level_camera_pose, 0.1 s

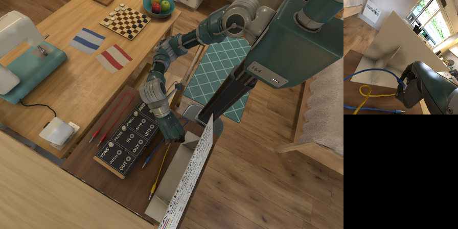R 95 636 161, 8 97 -21, 63 -21 -75, 2, tips 17 35 106, 18 59 108, 7 45 63, -10 43 56, -22 42 51. Base. Camera 796, 13 92 37, 99 -13 0
R524659290508597479563479425002t500500500i500500500m500500500r500500500l500500500 B500500500

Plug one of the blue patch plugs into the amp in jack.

R528656300521597486554476419000t502514492i503487492
